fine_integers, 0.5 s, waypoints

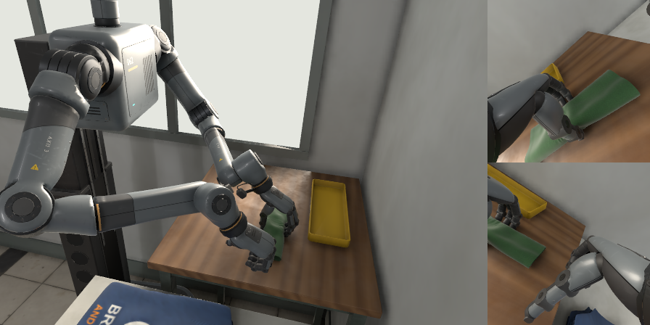R 495 -281 56, -3 15 -99, 99 -13 -4, 49, tips 49 -32 109, 23 33 95, 6 35 92, -12 32 90. L 550 -97 18, 2 0 -100, -99 16 -2, 55, tips 17 0 123, 26 -72 125, 6 -72 125, -15 -69 121. Base. Camera 495 -880 651, -7 88 -47, 99 10 5
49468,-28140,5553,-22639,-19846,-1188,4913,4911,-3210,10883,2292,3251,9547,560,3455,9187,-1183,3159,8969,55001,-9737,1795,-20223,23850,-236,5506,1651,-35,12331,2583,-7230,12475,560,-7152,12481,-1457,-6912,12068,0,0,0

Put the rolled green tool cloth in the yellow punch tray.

49430,-28177,5520,-22519,-19834,-1098,4926,4897,-3173,10897,2289,3244,9536,560,3409,9182,-1181,3199,8927,54903,-9607,1816,-20247,23820,-237,1293,1868,-4239,11779,2359,-4592,11871,560,-5287,12107,-1431,-6415,12001,10,-1,-6
